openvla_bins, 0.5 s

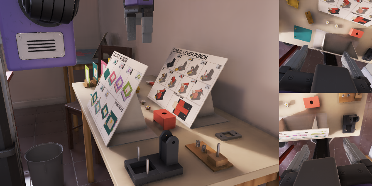R -2 -173 736, 1 95 30, 45 26 -85, 94. L -30 -315 1049, 1 95 30, 45 26 -85, 94. Base. Camera 1190, -1 -95 -30

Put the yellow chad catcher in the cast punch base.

128 128 128 128 128 128 255 128 127 139 128 130 129 146 128 128 128
